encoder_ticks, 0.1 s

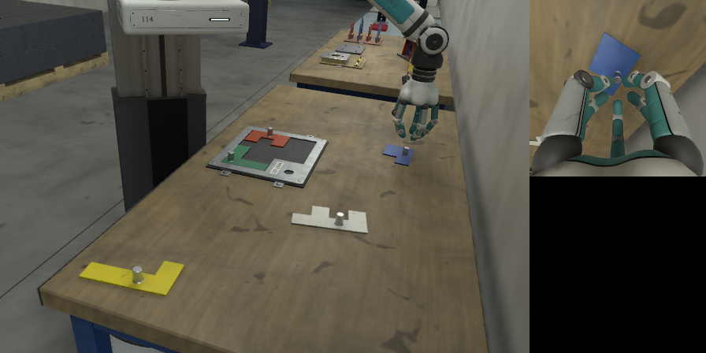R joints -60 76 48 0 55 38, 419 614 77, 0 0 -100, 93 36 0, 32, tips 0 -24 146, 23 -7 147, 14 19 147, -14 20 147, -23 -7 146. Torso joints 862. Base. Camera 1318 -177 519, -81 33 -48, 35 94 6
1370,2912,2600,2051,2676,2484,32,0,-24,146,23,-7,147,14,19,147,-14,20,147,-23,-7,146,862,0,0,2048

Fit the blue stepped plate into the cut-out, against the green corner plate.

1370,2944,2576,2051,2669,2484,32,0,-24,146,23,-7,147,14,19,147,-14,19,147,-23,-7,146,862,0,0,2048
